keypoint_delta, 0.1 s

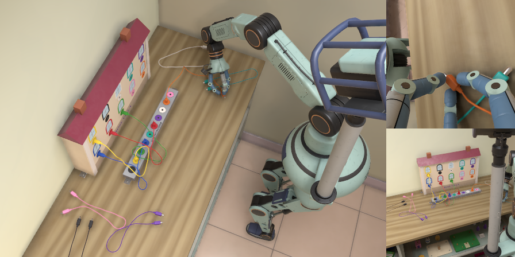R 199 1600 1098, 22 73 -64, -24 68 69, 18, tips 0 -16 147, 15 9 147, -15 9 147. Base. Camera 2420, 4 87 49, 100 -4 0

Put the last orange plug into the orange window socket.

R500501500498505505502495495t500504500i496497499m504498500
